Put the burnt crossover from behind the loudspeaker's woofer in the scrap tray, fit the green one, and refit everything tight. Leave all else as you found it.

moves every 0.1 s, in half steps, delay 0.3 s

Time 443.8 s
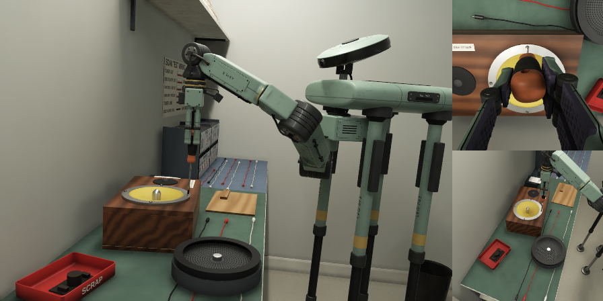C508 R476534538501600500502500400031e552515515

R501494504499410502500
R499500504500386500500
R497498505500380500500
R495498505500378500500e506482510
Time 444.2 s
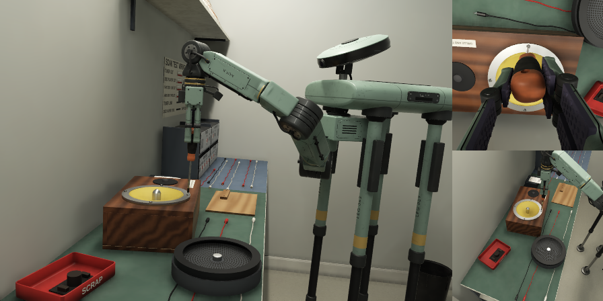C508 R476533539500600501523500403031e554510517

R495500503500378500500e496502501
R496502501500380500500e496504501
R494500500500376500500e493502502
R494498500500378500500e495500503
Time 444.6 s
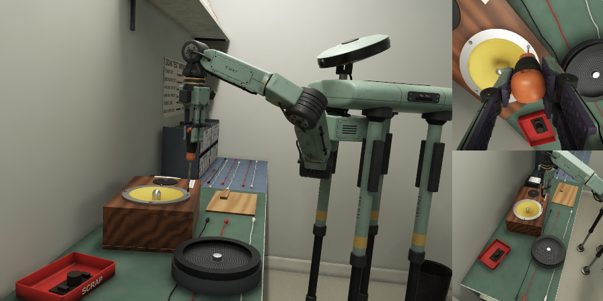C508 R475532540500600500588500453031e556506519

R494500498500380500500e496500501
R495500497500378500500e496502499
R495498497499378502500e499496502
R497500495499378502500e498502499
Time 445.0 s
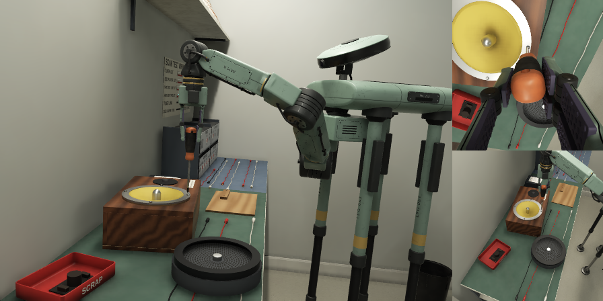C508 R474533540500600500594500535031e555506519

R498500493500380500500e498500501
R500500494500380500500e498502499
R500500494500378500500e501496502
R502500494500380500500e504498501
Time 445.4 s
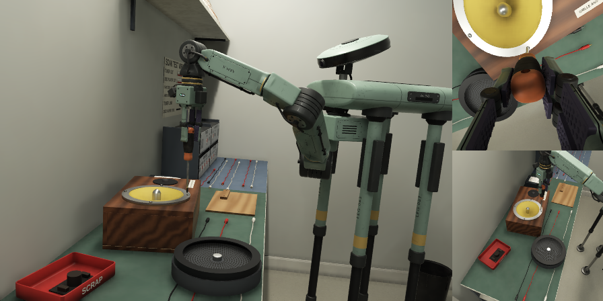C508 R473533539499600500534500594031e554507519

R504500493500378500500e502500499
R505500495500376500500e504498499
R505500497500378500500e503502497
R505498497500380500500e504498499
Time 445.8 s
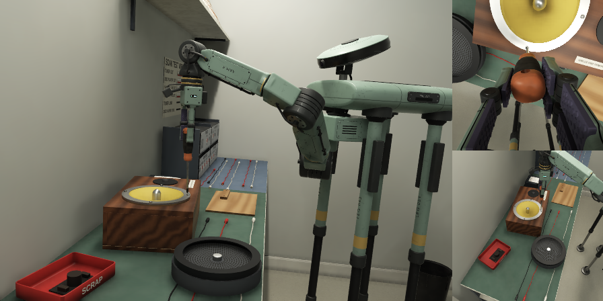C508 R473533538500600500452500588031e555506519

R507502498500386500500e502506494
R504506499500426500500
R502512501500480500500
R498510501501542498500
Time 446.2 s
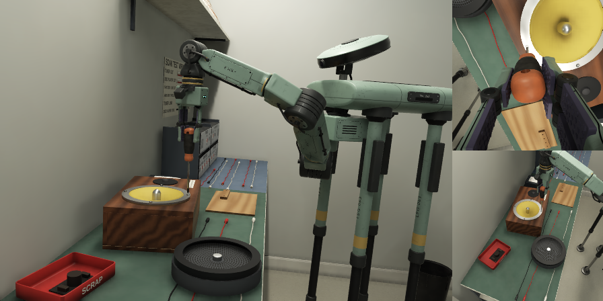C508 R474533537500600500402500520031e556506519

R494506500500590500500
R494504500500616500500
R495504503500624500500
R495504503500624500500e481526493
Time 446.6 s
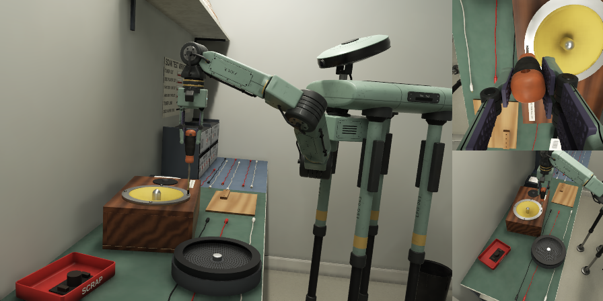C508 R474534537500600500402500518031e554509517

R497504505500622500500e488514497
R497504503500622500500e497506497
R499504504500624500500e499504498
R499504504500622500500e501504498
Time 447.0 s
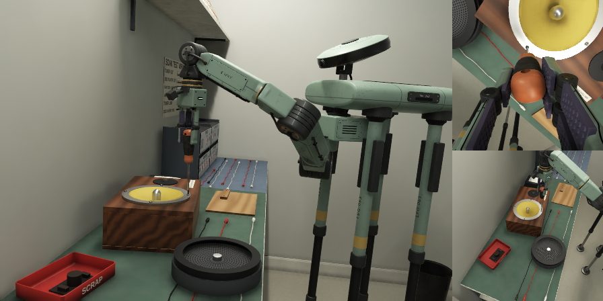C508 R473534538500600500449500586031e550514516

R501504504500624500500e500502500
R501504504500622500500e502502499
R503504505499624502500e503502497
R503504503499622502500e505502497
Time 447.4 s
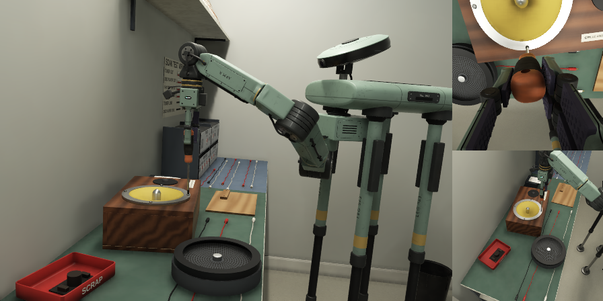C508 R473534539500600500532500595031e550515516

R503504503500624500500e505502497
R502504501500622500500e505502497
R504504499500622500500e505502495
R504504499501622502500e507502496
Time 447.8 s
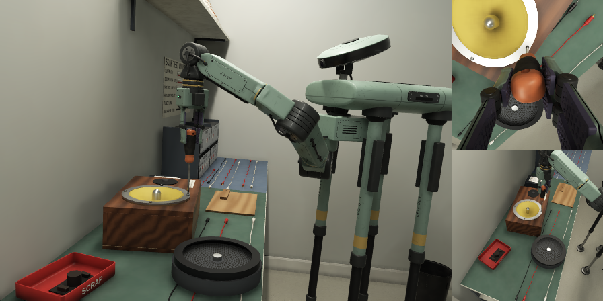C508 R474534540500600500588500547031e550515516

R503504497502624501500e507502496
R501504496500626500500e505500497
R501504496500622500500e505502497
R501504496501624502500e507502496
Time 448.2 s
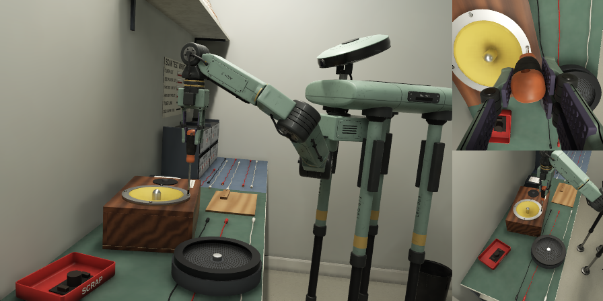C508 R475534540500600500594500466031e551515515

R501504496502616501500e507502498
R499504498502576501500
R498504499502534501500
hold
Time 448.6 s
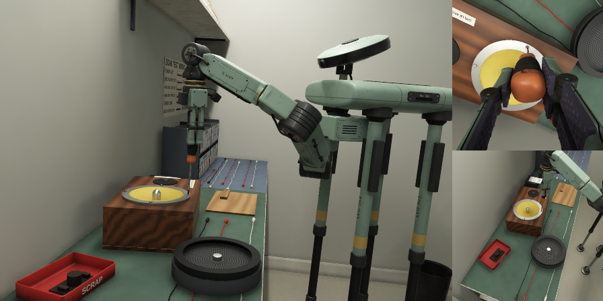C508 R476534539500600500526500403031e552515515

hold
R499496502e506492502
R499488502502494501500e507482506
R499488504502454501500e512474509
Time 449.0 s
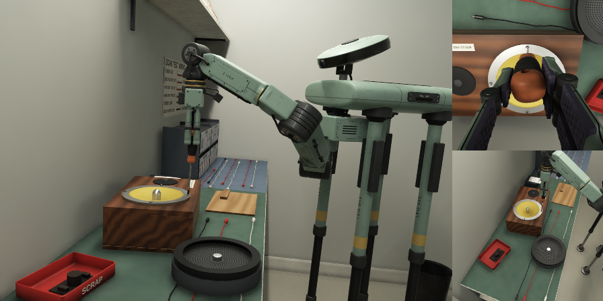C508 R476534538501600500502500400031e552515515

R501494504500408500500e517468513
R498500506500382500500
R497498505500380500500
R495498505500380500500e506482510
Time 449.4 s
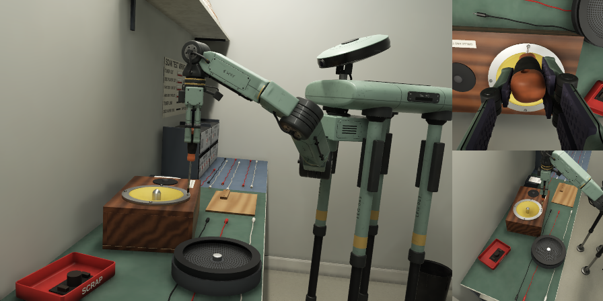C508 R476533539500600501523501403031e554510517

R495500503500378500500e496502501
R494502500500382500500e494504498
R494500500500382500500e494502500
R494498500500378500500e495498503
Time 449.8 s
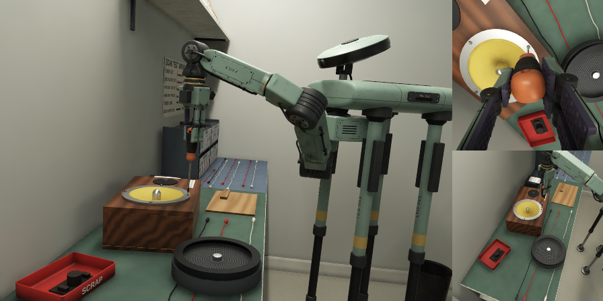C508 R475532540500600501589500454031e556506519

R494500498500378500500e497500503
R495500497500376500500e496502501
R497500497498380499500e498498501
R497500495498382499500e496502499
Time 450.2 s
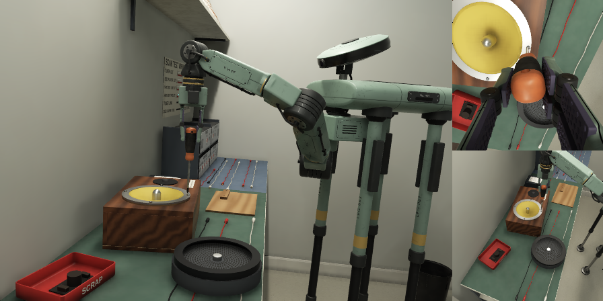C508 R474533540500600501597500525031e555507519

R498500493500378500500
R498500493499378502500e502500501
R500498492500376500500e502500501
R502500494500378500500e501504498
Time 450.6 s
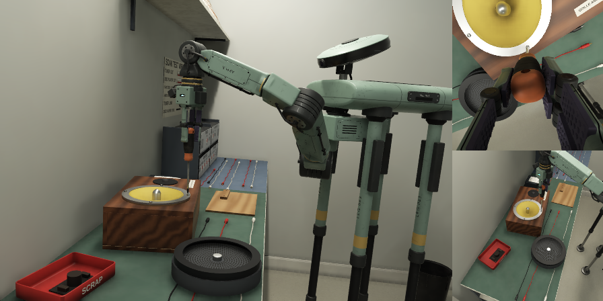C508 R473533539500600500535500594031e554506519

R503500495500380500500e503502497
R505500495500378500500e505500497
R505500495500378500500e503504497
R505500497500380500500e508494502
